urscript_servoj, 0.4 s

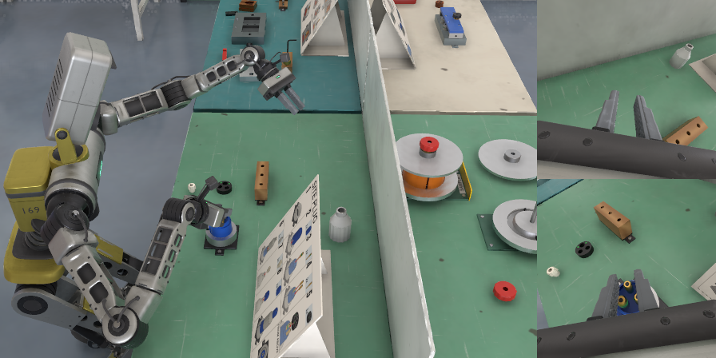R joints 52 57 -35 130 -102 67 11, 432 -120 94, 50 63 -60, 78 -62 0, 23. L joints 84 32 -42 55 -95 74 -31, 680 212 180, 57 -59 -57, -72 -70 0, 23. Torso joints 241. Base. Camera 442 -1343 1214, 7 76 -64, 99 -11 -2
servoj([0.9003, 0.9901, -0.6069, 2.2696, -1.7836, 1.1663, 0.1879]) # right
rq_move(202) # right
servoj([1.4598, 0.5534, -0.7368, 0.9586, -1.6538, 1.2834, -0.5333]) # left
rq_move(202) # left
set_torso([0.241])
set_base([0.000, 0.000, 0.0000])

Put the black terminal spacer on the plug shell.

servoj([0.9618, 0.9792, -0.5972, 2.2897, -1.7824, 1.2231, 0.2677]) # right
set_base([0.000, 0.000, 0.0005])
